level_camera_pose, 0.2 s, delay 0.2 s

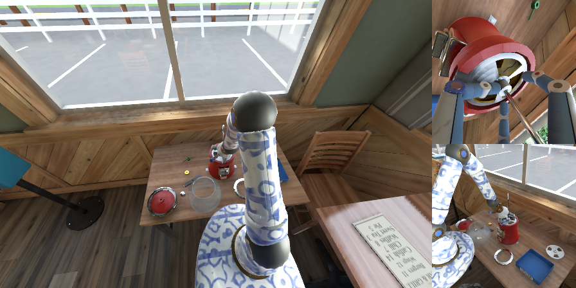R 37 690 546, -11 84 54, -15 -55 82, 54, tips 0 -15 132, 38 22 146, -39 23 146. Base. Head -7 49. Camera 882, 0 75 66, 100 0 0
R509673386489584554485445582054t500500500i500500500m500500500 B500500500 E500500

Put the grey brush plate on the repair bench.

R509673387489584554485445582037i488493504m512493504
